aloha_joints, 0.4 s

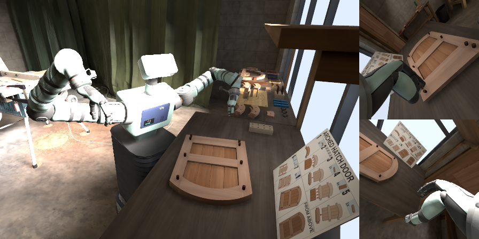R joints 127 115 -61 106 154 -116 51, 401 -385 347, 0 0 -100, 96 29 0, 59, tips 12 3 104, 18 75 105, 3 75 105. L joints 106 121 -76 126 148 -69 -7, 414 318 170, 0 -1 -100, -62 79 -1, 0, tips 17 -37 67, 15 -39 104, 5 -36 62. Torso joints 129. Base. Camera 1035 -587 641, -68 59 -43, 65 76 1
[1.845, 2.112, -1.325, 2.193, 2.580, -1.212, -0.126, 0.00, 0.017, -0.037, 0.067, 0.015, -0.039, 0.104, 0.005, -0.036, 0.062, 2.212, 2.005, -1.070, 1.851, 2.687, -2.029, 0.893, 0.73, 0.012, 0.003, 0.104, 0.018, 0.075, 0.105, 0.003, 0.075, 0.105, 0.129, 0.000, 0.000, 0.000]

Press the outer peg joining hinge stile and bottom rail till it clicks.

done
